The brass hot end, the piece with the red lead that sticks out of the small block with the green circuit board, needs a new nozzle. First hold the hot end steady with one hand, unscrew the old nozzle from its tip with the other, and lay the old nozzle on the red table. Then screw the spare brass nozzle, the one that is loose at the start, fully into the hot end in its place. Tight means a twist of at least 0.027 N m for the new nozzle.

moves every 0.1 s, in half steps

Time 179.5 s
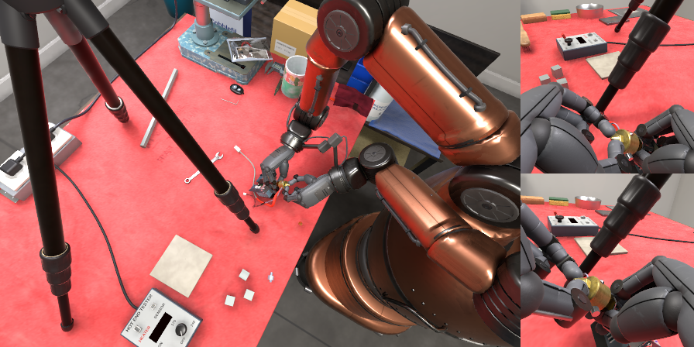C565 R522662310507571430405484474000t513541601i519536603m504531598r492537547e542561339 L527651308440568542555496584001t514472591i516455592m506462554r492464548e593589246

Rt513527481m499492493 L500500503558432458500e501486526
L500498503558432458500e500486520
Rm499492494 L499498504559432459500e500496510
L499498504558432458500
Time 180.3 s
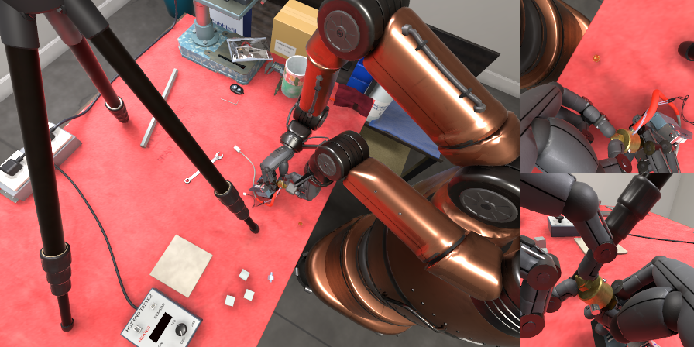C565 R522662310507571430405484474000t513542601i519536603m504530598r492537547e542561339 L527651310440568542440427532001t515472591i516455592m506462553r492464547e593589247

L497498500538456471500e502508484
L500500500522474484500
Rm499493494
hold
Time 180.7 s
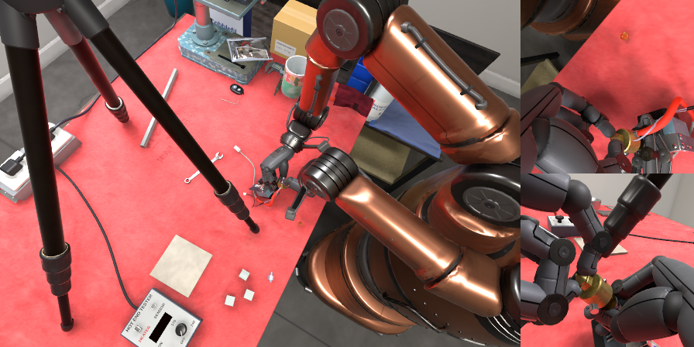C565 R522662310507571430405484474000t513542601i519536603m504530597r492537547e541561339 L527651310440568542426432504001t515472591i516455592m506462553r492464547e593590245

L498500499500500500500
hold
Lt501489494i502510494
Lt500495498i501504498
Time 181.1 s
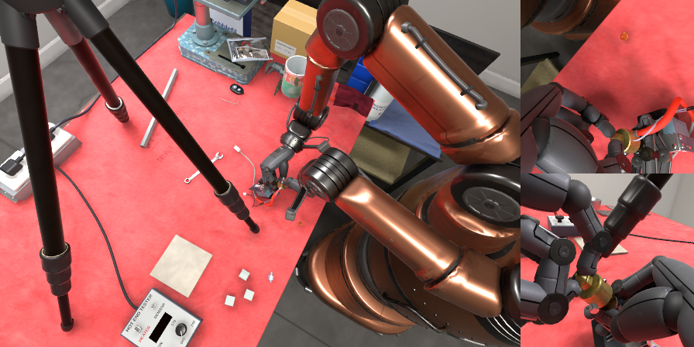C565 R522662310507571430405484474000t513542601i519536603m504530597r492537547e541561339 L527651310440568542426432504001t515472591i516455592m506462553r492464547e593590245

Lt500501500i500499500
Lt500503500i499497500
Lt500505500i499495500
Lt500505500i499492500m500501503r500501503
